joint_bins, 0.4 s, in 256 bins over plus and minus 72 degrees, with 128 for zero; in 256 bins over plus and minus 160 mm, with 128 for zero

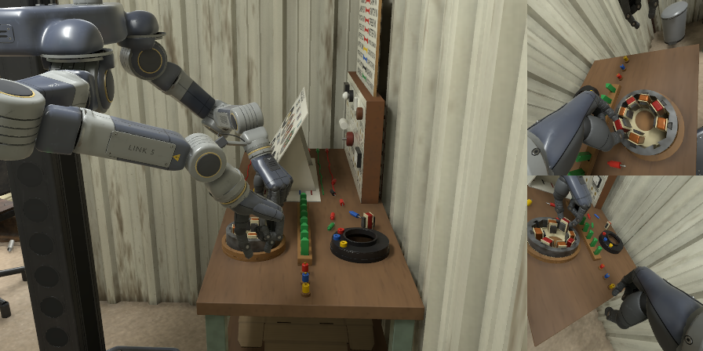R joints 84 90 -112 112 88 -33 -10, 416 -277 119, 0 0 -100, 82 58 0, 13, tips 15 27 124, 15 67 126, 6 43 74, -10 40 66, -21 39 60. L joints 34 49 -88 104 40 -70 24, 418 -4 76, -8 3 -100, -72 69 8, 7, tips 15 -31 124, 15 -62 126, 7 -45 63, -10 -42 56, -22 -41 51. Torso joints 559. Base. Camera 489 -1177 583, -6 94 -33, 100 6 -1

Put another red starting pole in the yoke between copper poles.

128 128 128 128 128 128 128 33 128 128 128 128 128 128 128 128 128 128 128 128 128 128 128 129 126 126 127 126 130 127 0 128 128 128 128 128 128 128 128 128 128 128 128 128 128 128 128 128 128 128
